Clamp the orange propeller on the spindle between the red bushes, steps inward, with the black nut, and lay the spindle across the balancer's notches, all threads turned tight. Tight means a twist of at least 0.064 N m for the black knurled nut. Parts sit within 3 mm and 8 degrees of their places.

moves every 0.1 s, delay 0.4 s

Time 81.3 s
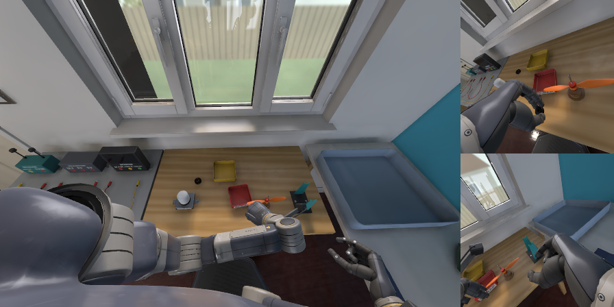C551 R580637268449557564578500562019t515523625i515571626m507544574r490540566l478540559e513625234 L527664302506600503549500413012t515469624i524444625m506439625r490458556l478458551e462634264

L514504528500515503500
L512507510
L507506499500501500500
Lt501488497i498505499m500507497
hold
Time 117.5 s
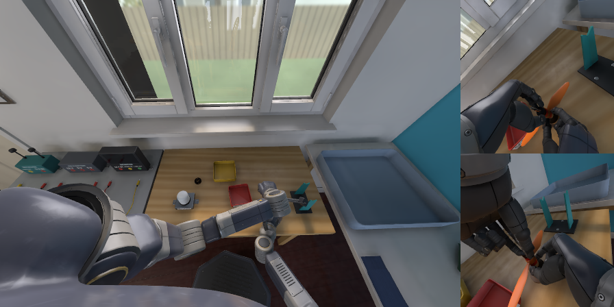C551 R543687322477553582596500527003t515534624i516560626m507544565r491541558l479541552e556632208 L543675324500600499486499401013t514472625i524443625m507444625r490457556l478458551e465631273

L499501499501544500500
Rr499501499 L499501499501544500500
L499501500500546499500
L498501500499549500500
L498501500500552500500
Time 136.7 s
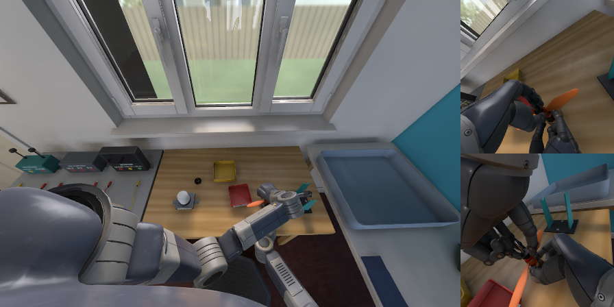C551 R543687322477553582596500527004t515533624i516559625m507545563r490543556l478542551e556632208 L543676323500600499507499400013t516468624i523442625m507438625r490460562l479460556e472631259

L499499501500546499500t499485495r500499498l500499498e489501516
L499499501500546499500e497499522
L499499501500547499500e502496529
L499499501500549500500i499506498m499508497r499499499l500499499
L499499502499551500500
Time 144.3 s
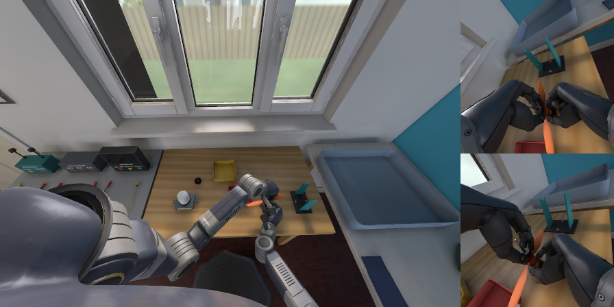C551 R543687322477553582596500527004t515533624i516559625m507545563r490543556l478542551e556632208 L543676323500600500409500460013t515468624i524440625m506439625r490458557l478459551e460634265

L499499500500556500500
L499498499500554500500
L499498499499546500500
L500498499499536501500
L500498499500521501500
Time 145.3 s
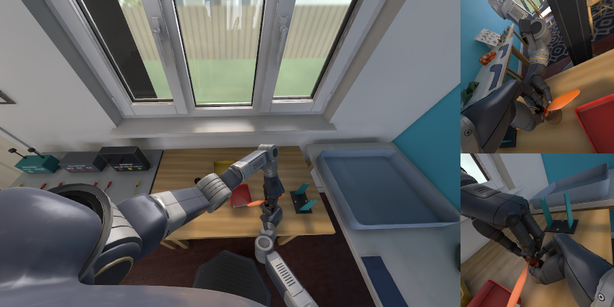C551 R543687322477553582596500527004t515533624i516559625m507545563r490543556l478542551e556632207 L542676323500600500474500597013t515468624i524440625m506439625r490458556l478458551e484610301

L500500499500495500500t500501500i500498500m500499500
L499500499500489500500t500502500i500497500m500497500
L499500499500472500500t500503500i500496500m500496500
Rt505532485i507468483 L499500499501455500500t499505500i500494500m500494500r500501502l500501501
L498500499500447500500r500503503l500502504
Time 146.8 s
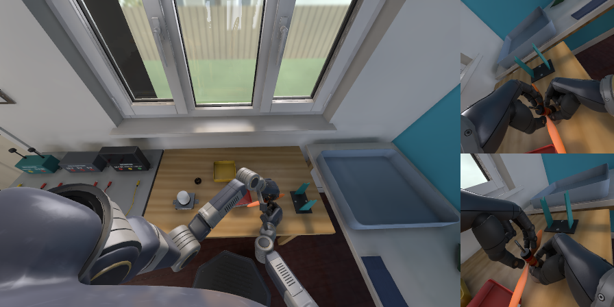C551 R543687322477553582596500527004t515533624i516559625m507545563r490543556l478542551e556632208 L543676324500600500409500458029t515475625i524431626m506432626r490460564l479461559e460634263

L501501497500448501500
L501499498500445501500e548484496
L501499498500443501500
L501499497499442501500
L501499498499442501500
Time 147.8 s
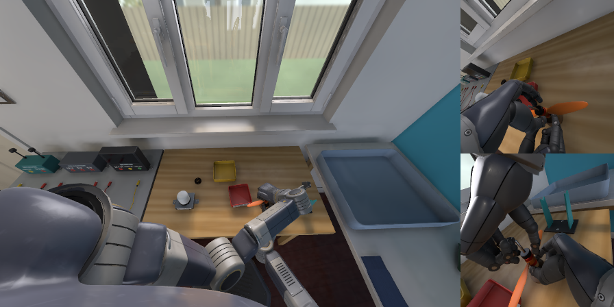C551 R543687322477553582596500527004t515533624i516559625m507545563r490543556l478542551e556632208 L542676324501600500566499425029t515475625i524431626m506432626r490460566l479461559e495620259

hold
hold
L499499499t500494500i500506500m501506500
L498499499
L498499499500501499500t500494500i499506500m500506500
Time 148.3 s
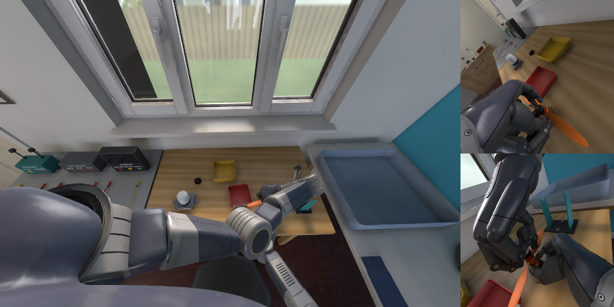C551 R543687322477553582596500527004t515533624i516559625m507545563r490543556l478542551e556632207 L542676324500600500597500474029t515475625i524431626m506432626r490460566l479461559e508605272

Lt500494500i499506500m500506500
L499499499500503500500t500499500i500506500m500506500
L499499499500505500500t500496499i500502499m500502499
L499500499500511500500t501488496i499504498m499504497r500499498l500500499
L499500499500518500500t501481494i499506497m499506496r500500497l500500497
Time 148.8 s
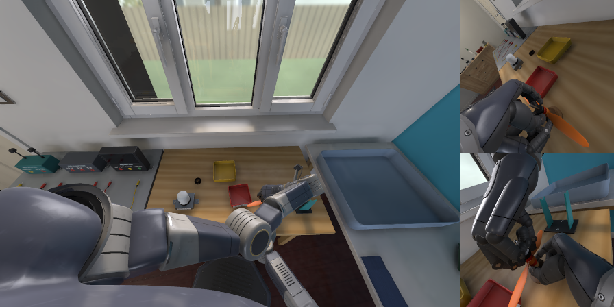C551 R543687322477553582596500527004t515533624i516559625m507545563r490543556l478542551e556632208 L542676323500600500596500473018t515470625i524437626m507437626r490460566l479461559e507606271

L499500499500533500500t501481493i499508497m500508496r500500497l501500497e478528471
L499500500500548499500t501482494i498509497m500509496r500500497
L498499500500554499500r500500497l501499497
L498499499501555499500r500500497
L499499500501556500500
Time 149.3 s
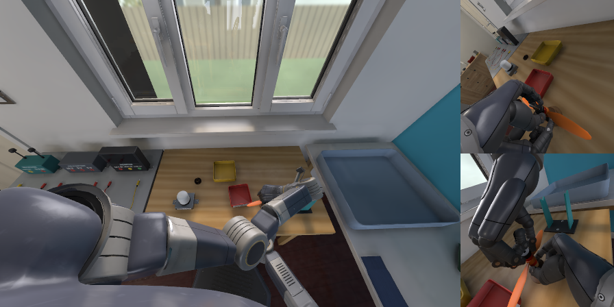C551 R543687322477553582596500527004t515533624i516559625m507545563r490543556l478542551e556632207 L542676323500600499588499452013t516468624i524439625m506439625r490460564l479461558e502614263

L500499500501556500500r500499497l500500498
L499499500500554499500
L499499500500552499500
L499499500501550499500r499499498l500499499e472505511
L499499500501548499500e480503515
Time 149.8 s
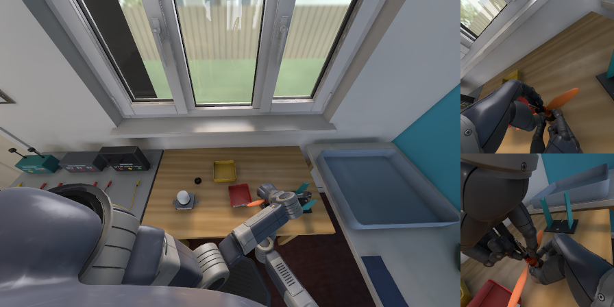C551 R543687322477553582596500527004t515533624i516559625m507545563r490543556l478542551e556632208 L542676324500600499505499400013t516468624i523439625m506439625r490460560l479460554e474631255

L499499500500546499500e491501518
L500499500499546499500t500483494r500499499l500499499e500499523
L500499501499547500500e506496529
L499499501500549500500
L499499501500552499500
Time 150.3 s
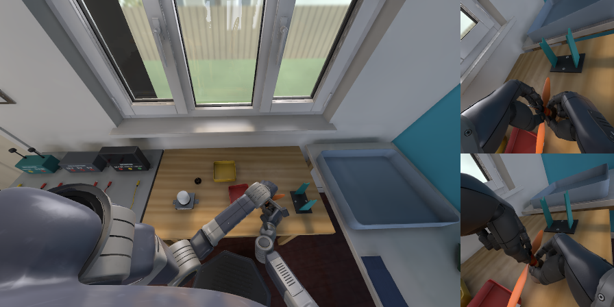C551 R543687322477553582596500527004t515533624i516559625m507545563r490543556l478542551e556632208 L542676323500600500427500431013t516468624i523439625m506439625r490459557l479459552e461634259

L499499500500554499500
L499499500500555500500
L499499500500556500500
L499499500500554499500
L499498500500546499500
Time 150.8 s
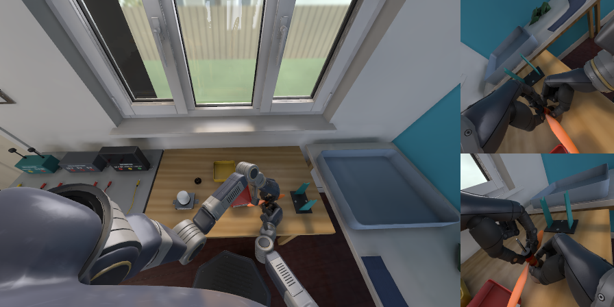C551 R543687322477553582596500527004t516533624i516559625m507545563r490543556l478542551e556632208 L543676323500600499403500525013t515468624i523439625m506440625r490458556l478458551e469629279

L499498499501535500500
L499499499501520500500
hold
hold
hold
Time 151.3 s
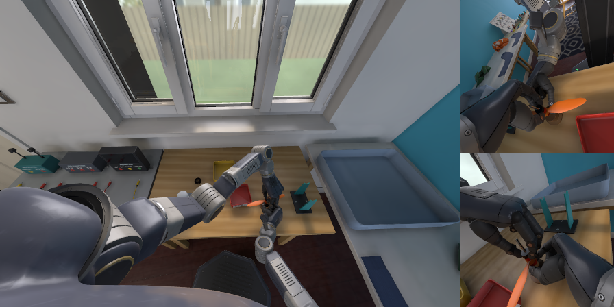C551 R543687322477553582596500527004t516533624i516559625m507545563r490543556l478542551e556632207 L542676323500600499463501593013t515468624i523439625m506440625r490458556l478458551e484612299

Lt500491498i500505499m500504499
L499499499500498500500t501500500i500500501m500501500
L499499499500495500500t500501500i500498500m500499500
L499500500500489500500t500502500i499497500m500497500
L499500499500473500500t500503499i500496499m500496499
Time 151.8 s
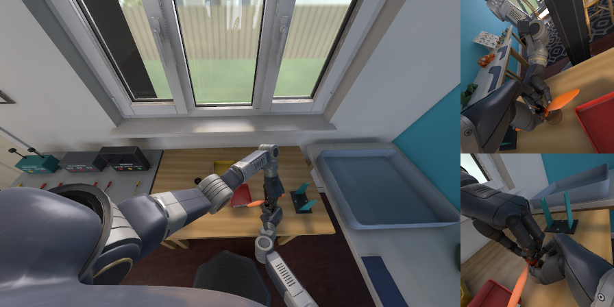C551 R543687322477553582596500527004t515533624i516559625m507545563r490543556l478542551e556632207 L542676323500600500474500597013t515468624i523439625m506439625r490458556l478458551e485610300

L499500499500456500500t500505500i500495500m500494500r500501502l500501501
L498500499500448500500t500504500r500503503l500501504
L498499499500446500500t500502500m500497500r500501506l500501503
L499499499500446500500r500501504l501501505
L500499499500447500500r500500503l500500503
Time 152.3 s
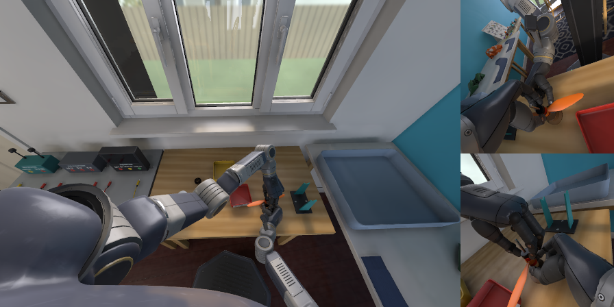C551 R543687322477553582596500527004t515533624i516559625m507545563r490543556l478542551e556632207 L542676323500600500454500589020t515471625i523436626m506436625r490458556l478458551e480616296

L500499499500448500500r500500502l500500503
L500499499500449500500r500500502e485508466
L501499499500451500500r500500502e493504470
L501499499500454500500r500500502l501500501e500502477
L500499499500455500500r500500502e506500482
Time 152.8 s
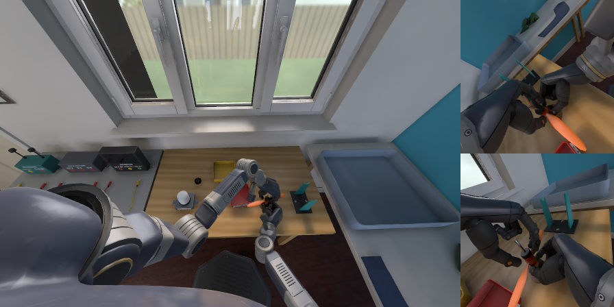C551 R543687322477553582596500527004t515533624i516559625m507545563r490543556l478542551e556632208 L542676323500600499400500500028t515475624i524432626m506432625r490460562l478460557e462633270

L500500499500454501500e514498487
L501500498500452501500l500501501
L501500498500449501500
L501500499500447501500
L501499498500446501500
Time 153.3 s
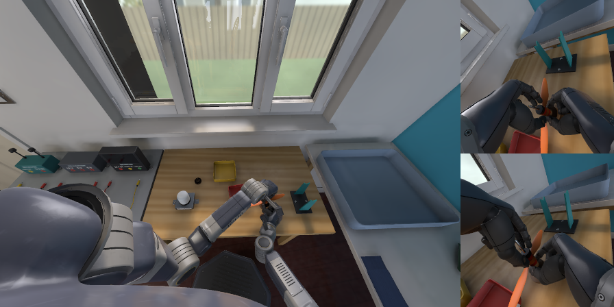C551 R543687322477553582596500527004t515533624i516559625m507545563r490543556l478542551e556632208 L542676324501600499431500428028t515475624i524432626m506432625r490460565l479460559e461634259

L500499498500449501500e552478502
L500499498499457501500
L501499497499468501500
L499498499500483501500
hold
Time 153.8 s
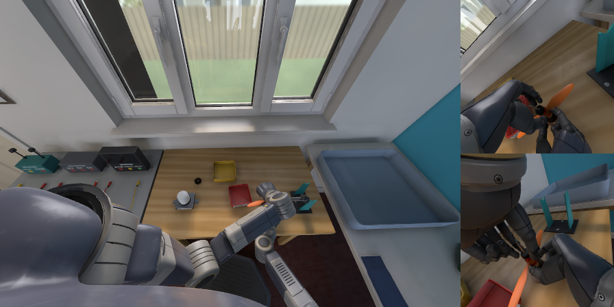C551 R543687322477553582596500527004t515533624i516559625m507545563r490543556l478542551e556632208 L542676324501600500528500404028t515475624i524432626m506432625r490460566l478461560e483627258

hold
hold
Lt500499500i500502500m500501500
L500500499t500495500i500506500m500505500
hold
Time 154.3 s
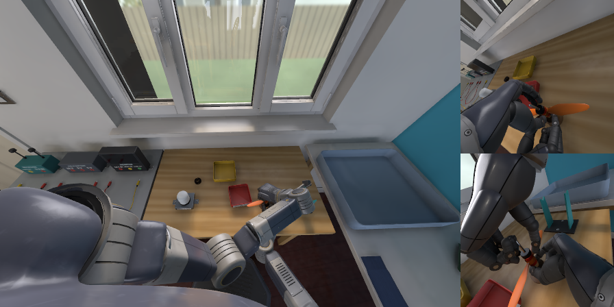C551 R543687322477553582596500527004t515533624i516559625m507545563r490543556l478542551e556632208 L542676324500600500562500422028t515475624i524432626m506432625r490460566l478461560e492622260

L499499499500501500500t500496500i500506500m500505500
L499499499500502500500t500496500i500506500m500505500
L499500499500503500500t500501500i500501499m500505500
L499500500500505499500m500502500
L499499500500510499500t500492498i499505499m500502499
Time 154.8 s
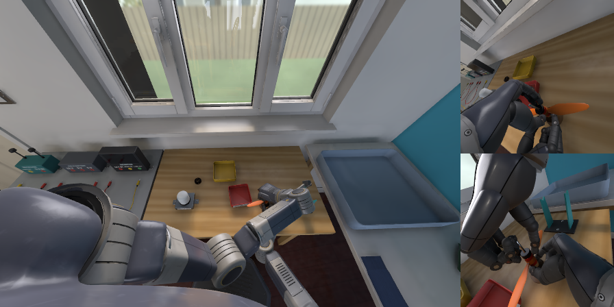C551 R543687322477553582596500527004t515533624i516559625m507545563r490543556l478542551e556632208 L542676323500600500562500422020t515471624i524437626m506435625r490460566l478461560e492621260

L499499499500518500500t501485496i499509498m500503498r500500497l501500497
L499500499500532500500t500489498i499507499m500502499
L499500499500544500500t500489497i499507498m500504498r500500497
L499500499500549499500t501488497i498508498m500505498r500500497l501500497
L498500499500550499500t501486496i498509497m499506497
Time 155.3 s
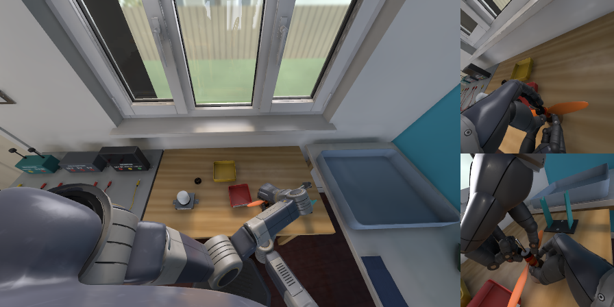C551 R543687322477553582596500527004t515533624i516559625m507545563r490543556l478542551e556632208 L542676324500600500552499414016t515470624i524440626m506439625r490460566l478461559e487625258

L498500499501550500500t501484495m499507497r500500497
L499500500501549500500t502482494i498511496m500508497r500500497l500500498
L499500500500547499500l500500498e481503510
L499500500500546499500r500499498l500499498e487501516
L499500500500547499500e495500521
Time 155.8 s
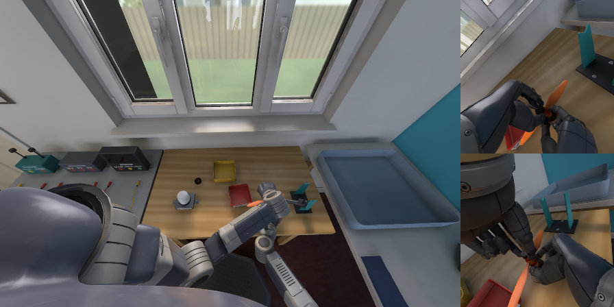C551 R543687322477553582596500527004t515533624i516559625m507545563r490543556l478542551e556632208 L543676323500600499471499404014t515469624i524441626m506439625r490460561l479461555e466633258

L499500500500548500500e503497527
L498500500500549500500r499499499l500499499
L498500500499550500500
L499500500499551500500
L499499500500552500500t499482494r500498499l500499499
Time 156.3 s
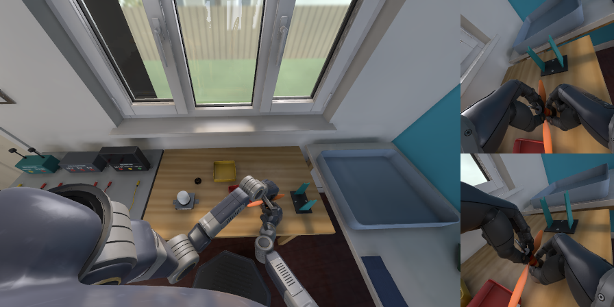C551 R543687322477553582596500527004t515533624i516559625m507545563r490543556l478542551e556632208 L543676323500600500407500463013t515469624i524441626m507439625r491460558l479460552e461633266

L499499500500546500500
L499499500500537500500t496485495i498510496m500503498
L498499500500524500500t495487496i499509497m500501499
Rt503533485i506469484 L498499499500511500500t495486495i498510496m500502499
Lt495484495i498511496m500503499
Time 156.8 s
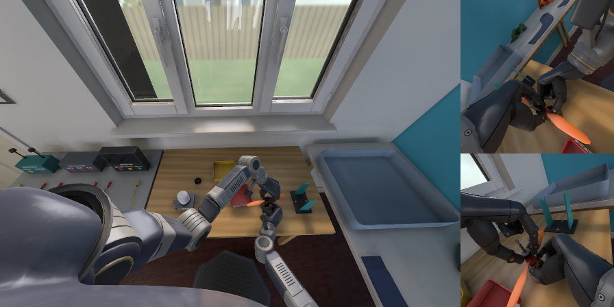C551 R543687322478553582596500527004t516532624i516559625m507545563r490543556l478542551e556632208 L543676323500600500415500553013t519469624i524440626m506442625r490458556l478458551e472625286

Lt496483494i498512496m500505498
hold
Lt498492498i499506498m500502499
L499500500500499500500t500501500i499500500m500499500
L499500499500497500500t500502500i499498500m500498500
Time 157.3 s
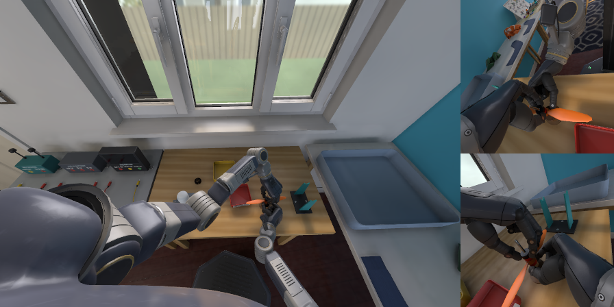C551 R543687322478553582596500526004t517532624i516558625m507545563r490543556l478542551e556632208 L542676323500600500434500575013t518469624i524440626m506441624r490457556l478458551e475622291

L499500499500493500500t499503500i500497500m500497500
L499500499500480500500t499503500i500496500m500496500
L500500499500463500500t499505500i500493500m500494501r500501502l500501502
L499500499500452500500t498503500m500495501r500501504l500501503
L499499499501448500500t498501500r500503505l501502506
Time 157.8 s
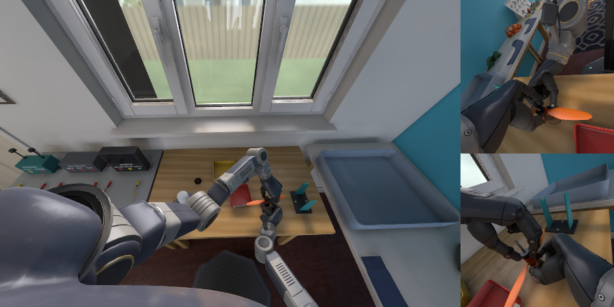C551 R543687322478553582596500527004t516532624i516559625m507545563r490543556l478542551e556632207 L542676323500600500431500573017t518471624i524438626m506439624r490457556l478458551e474623290

L499499499500448500500m500498500r500501506l500501504
L500499499500450500500i500500499l500500503
L500499500500452500500r500499503l500500502e491506471
L500499500500454500500r500500502e499503474
L500500499500456500500r500500502
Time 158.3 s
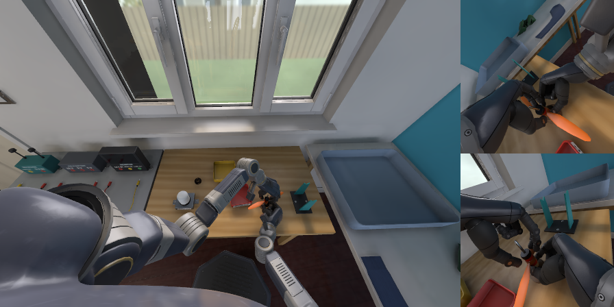C551 R543687322477553582596500527004t515533624i516559625m507545563r490543556l478542551e556632208 L542676323500600500400500504028t516475624i524431626m506433625r490460561l479460555e462632271

L500500499500457500500l500500501
L500500499500457500500r500500501e513498496
L500499499500460500500
L500500499500465501500l501501501
L500500500500477501500
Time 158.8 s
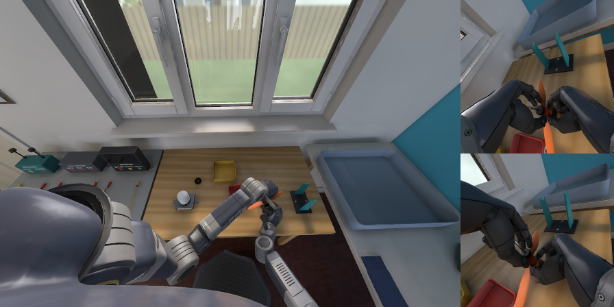C551 R543687322477553582596500527004t515533624i516559625m507545563r490543556l478542551e556632208 L542676324500600499432500426028t516475624i524431625m506432625r490460565l478460558e460634261

L500499499500490500500
hold
hold
L499500498501501501500t499498500m500501500
L500500497t499495500i500503500m500505500
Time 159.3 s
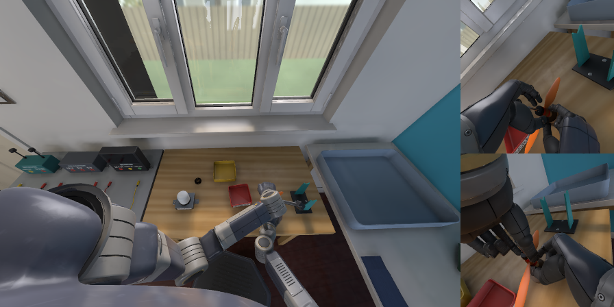C551 R543687322477553582596500527004t515533624i516559625m507545563r490543556l478542551e556632208 L542676324500600500485500401028t516475624i524431625m506432625r490460566l479461560e468632260

Lt500495500
L500500499500501500500t500495500i500503500m500505500
L499500499500503500500t500496500i500503500m500505500
L499500499500505500500t500501500i500503501m500501500
L499499499500511500500i500504501m500499500
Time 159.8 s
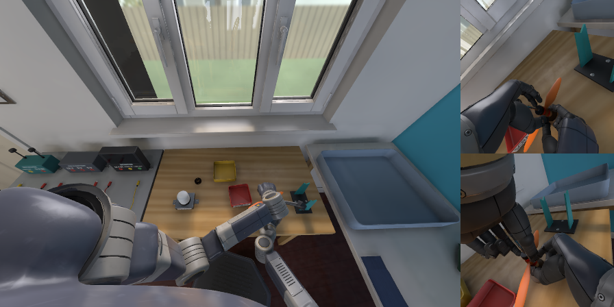C551 R543687322477553582596500527004t515533624i516559625m507545563r490543556l478542551e556632208 L542676323500600501485500401025t515473624i524432625m506433625r490460566l479461560e468632260

L499499499500518500500i500505500
L499500500500530500500i500507500
L500500500500542500500i500505500e481503504
Rt506532485 L499499499500547500500t500493499i499503499m500504499r500500499e483502510
L499499499499547499500t501486496i499505497m500507497r500500497l500500498e489501515
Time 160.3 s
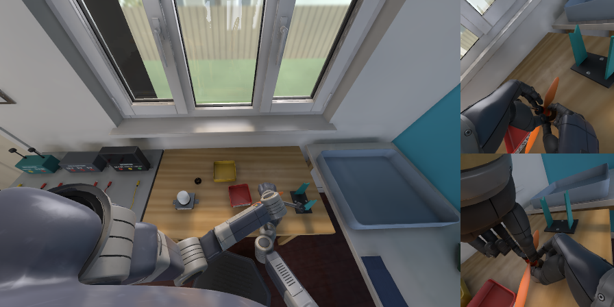C551 R543687322477553582596500527004t515533624i516559625m507545563r490543556l478542551e556632208 L542676323499600500476500403019t515471625i524437626m506436626r490460566l479461560e466633260

L499499500499547499500t501481494i498508496m499509496e496499522
L499499500500548500500r500500497l501500497
L499499500500545500500i498509497m500509497r500500497
L500499499500538499500t497485495r500500497l501499497
L499499500500524499500i499508497m500509496r500500497
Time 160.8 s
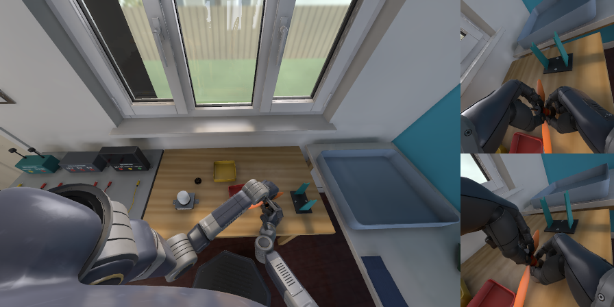C551 R543687322477553582596500527004t516533624i516559625m507545563r490543556l478542551e556632208 L543676323499600500412499452013t517468624i524442625m506438625r490460564l479461558e458634267

L499499500499510500500
L499499500499503500500t495485495i499505498m500509496r500499497l500500498
hold
Lt495486495
Rt502530487i505471486 Lt497493498i500502499m500504498
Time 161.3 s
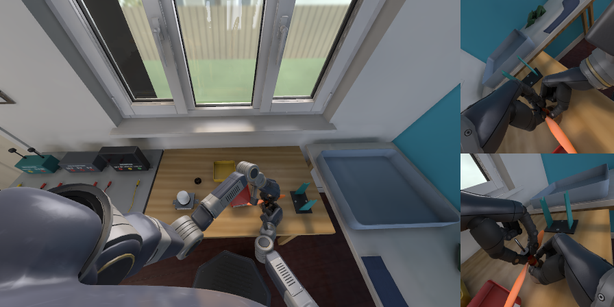C551 R543687322478553582596500527004t517533624i516559625m507545563r490543556l478542551e556632208 L543676323500600501401500512010t519466624i523444624m506438625r490460560l479460555e462631275

Rt502527489i505473488 Lt500501500i501500500m499500500r500501501l500500501
Rt501526489i504474488 Lt500502500i500499500m500499500
Rt502525490i505475489 Lt499503500i500498500m500497500
Rt502524491i504476489 Lt499504500i500496500m500496500
Rt502523491 Lt498508500i501489500m500493500r500500502l500500502
